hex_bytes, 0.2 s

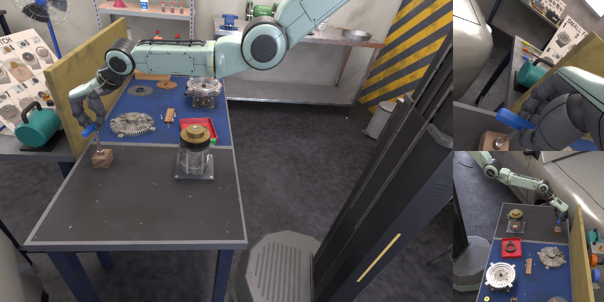R -372 431 649, -5 100 3, -96 -6 28, 12, tips 20 38 149, 31 67 150, 9 71 150, -14 52 68. Base. Camera 582, 6 61 79, 100 -9 0

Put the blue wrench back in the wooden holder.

7FF7F681180F7EB998FFF800800800800800800800800800800800800800800800
